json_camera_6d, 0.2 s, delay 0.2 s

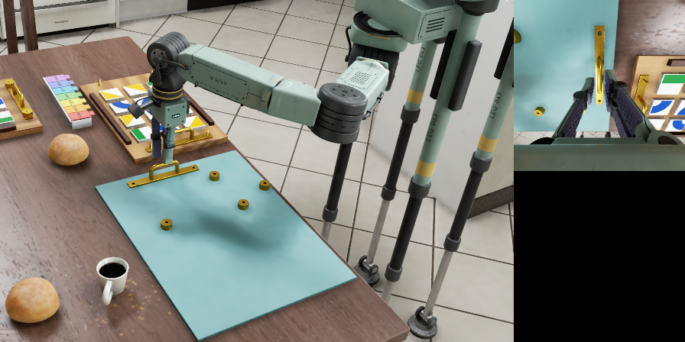R -203 -41 1569, -11 80 58, -52 -55 65, 18. Base. Camera 986, 11 -80 -59
{"arm": {"position": [-0.203, -0.041, 1.569], "rotation": [-0.846, 0.233, -0.480, -0.522, -0.548, 0.654], "gripper": 0.018}, "base": [0.000, 0.000, 0.000]}

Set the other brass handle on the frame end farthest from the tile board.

{"arm": {"position": [-0.206, -0.020, 1.583], "rotation": [-0.845, 0.232, -0.481, -0.522, -0.548, 0.653], "gripper": 0.018}, "base": [0.000, 0.000, 0.000]}
